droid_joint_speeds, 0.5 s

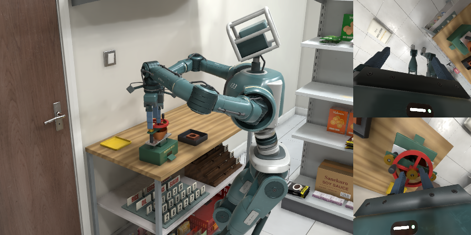R joints 101 34 -102 95 -82 83 -134, 484 -140 212, 0 0 -100, -23 97 0, 37. L joints 122 50 -104 100 112 -97 50, 442 238 354, 0 0 -100, 0 -100 0, 110. Torso joints 413. Base. Camera 184 1636 904, 11 -93 -35, -99 -11 0

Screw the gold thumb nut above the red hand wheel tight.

[0.03, -0.01, -0.05, 0.00, 0.02, -0.03, 0.44, 1.00, 0.00, 0.00, 0.00, 0.00, 0.00, 0.01, 0.00, 0.00, 0.003, 0.000, 0.000, 0.000]
